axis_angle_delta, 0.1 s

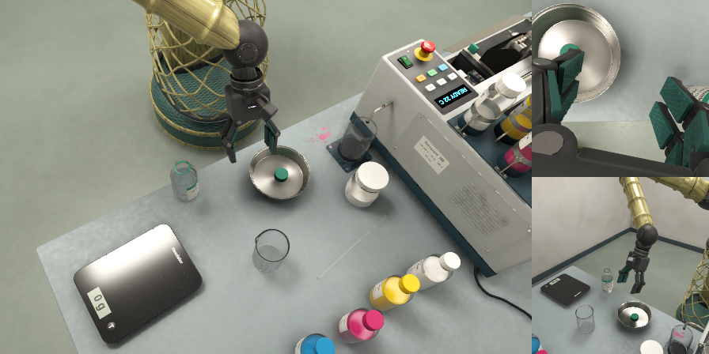R 754 -312 134, 38 -9 -92, -24 -97 -1, 81. Camera 1110 -607 848, -34 35 -87, 54 83 12

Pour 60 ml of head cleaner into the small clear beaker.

position: -1.7 -2.4 0.4; rotation: -0.29 -0.73 -0.62 8.8; gripper: 9.2
